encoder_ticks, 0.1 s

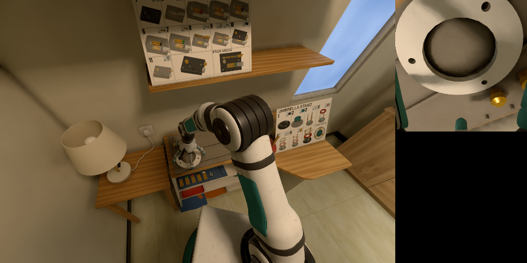R joints -41 36 104 0 36 12, 474 357 64, 5 4 -100, 88 48 7, 158, tips 0 -99 141, 94 -31 141, 58 80 141, -58 80 141, -94 -30 141. Torso joints 674. Camera 19 206 817, 64 13 -75, 20 -98 0
1585,2457,3237,2050,2452,2185,158,0,-99,141,94,-31,141,58,80,141,-58,80,141,-94,-30,141,674

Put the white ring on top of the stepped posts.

1585,2471,3219,2050,2471,2186,158,0,-99,141,94,-31,141,58,80,141,-58,80,141,-94,-30,141,674
